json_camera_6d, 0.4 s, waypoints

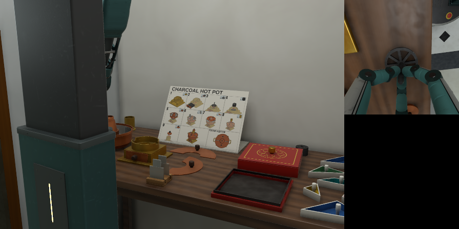R -318 167 1445, 0 97 23, -91 10 -41, 5, tips 0 -12 151, 9 5 150, -9 5 150. Base. Camera 542, 0 -97 -23
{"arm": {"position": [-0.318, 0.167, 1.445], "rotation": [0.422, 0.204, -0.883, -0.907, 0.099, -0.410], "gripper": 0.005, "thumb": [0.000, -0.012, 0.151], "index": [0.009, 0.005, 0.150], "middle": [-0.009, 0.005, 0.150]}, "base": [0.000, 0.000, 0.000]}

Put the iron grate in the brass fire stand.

{"arm": {"position": [-0.295, 0.127, 1.448], "rotation": [0.422, 0.205, -0.883, -0.906, 0.099, -0.410], "gripper": 0.000, "thumb": [0.000, 0.000, 0.145], "index": [-0.005, -0.004, 0.141], "middle": [0.005, -0.003, 0.141]}, "base": [0.000, 0.000, 0.000]}
